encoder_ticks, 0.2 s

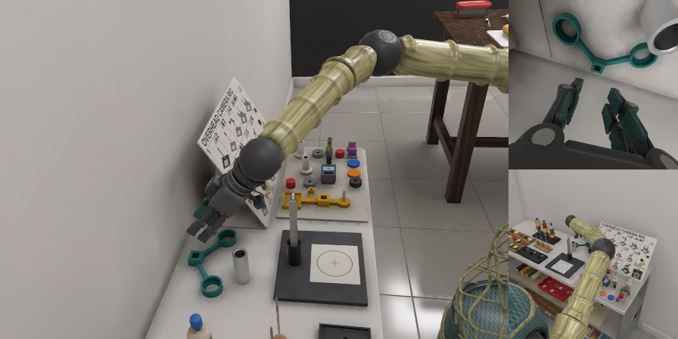R joints 104 -7 70 59 75 64 -106, 977 270 906, 64 -1 -77, 2 100 0, 45. Torso joints 494. Camera 706 971 1529, 16 -82 -55, -99 -14 -8
3237,1971,2843,2718,2905,2780,844,45,494

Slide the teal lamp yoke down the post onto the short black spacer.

3211,1964,2824,2706,2887,2757,857,45,494
